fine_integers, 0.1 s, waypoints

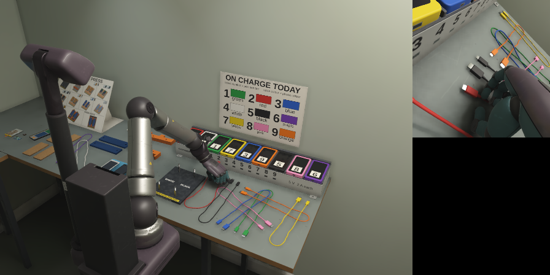R 544 -42 818, 0 0 -100, 8 -100 0, 6, tips 17 33 106, 18 63 107, 7 44 74, -10 41 65, -21 38 59. Base. Camera -628 -623 1802, 76 42 -49, 48 -88 0
54416,-4159,81780,-31390,-1212,-1,590,1730,3257,10624,1779,6293,10713,662,4401,7408,-985,4088,6522,-2142,3836,5892,0,0,0

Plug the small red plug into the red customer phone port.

54408,-4200,81666,-31380,-1203,13,785,1733,3235,10628,1628,6562,10860,659,4418,7340,-985,3990,6592,-2088,3824,5852,35,-58,-3
